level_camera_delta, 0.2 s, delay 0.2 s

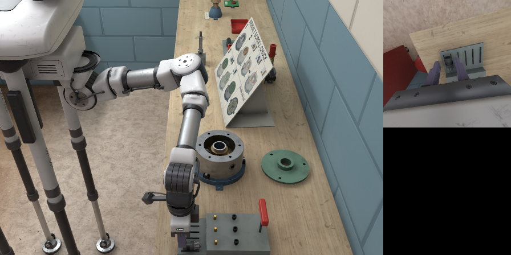R -25 895 641, 1 100 0, 1 0 100, 34. Base. Camera 957, 0 63 78, 100 0 0

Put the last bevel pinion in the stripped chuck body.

R500519501
